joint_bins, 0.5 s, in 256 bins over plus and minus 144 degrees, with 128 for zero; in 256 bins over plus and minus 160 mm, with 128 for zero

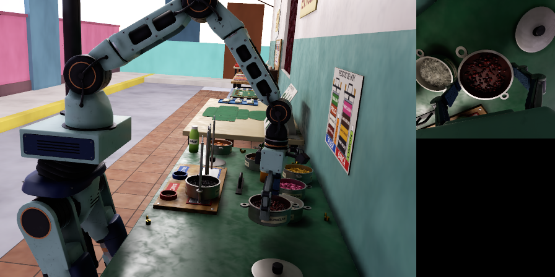R joints -7 51 -8 95 11 35 5, 558 8 92, 0 0 -100, -22 -98 0, 123. Torso joints 423. Base. Camera 492 -1027 548, -11 96 -25, 99 13 5

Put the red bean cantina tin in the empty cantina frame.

121 118 130 136 124 130 126 208 128 128 128 128
